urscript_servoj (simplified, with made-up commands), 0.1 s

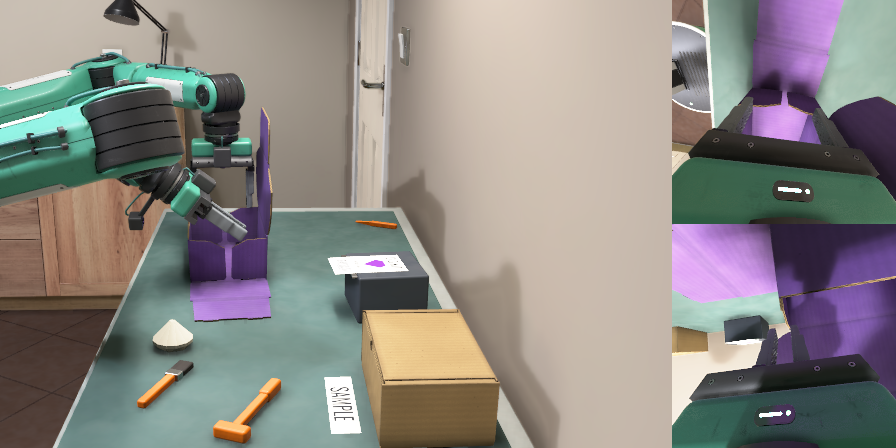R joints 110 29 -109 124 47 -86 108, 593 -91 108, 79 -10 -61, 12 99 -1, 20. L joints 101 31 -94 94 100 -92 -35, 604 122 100, 0 0 -100, 99 -14 0, 89. Torso joints 469. Base. Camera 359 -1394 518, 29 91 -29, 96 -29 2
right: servoj([1.9123, 0.4983, -1.9090, 2.1562, 0.8266, -1.4968, 1.8860])
right: rq_move(209)
left: servoj([1.7696, 0.5461, -1.6356, 1.6479, 1.7378, -1.5997, -0.6117])
left: rq_move(49)
set_torso([0.469])
set_base([0.000, 0.000, 0.0000])

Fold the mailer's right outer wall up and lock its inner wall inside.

right: servoj([1.9542, 0.6228, -1.8783, 2.2043, 0.9742, -1.4482, 1.7854])
left: servoj([1.7550, 0.5461, -1.6466, 1.6524, 1.7249, -1.5863, -0.6081])
set_base([0.000, 0.000, 0.0003])
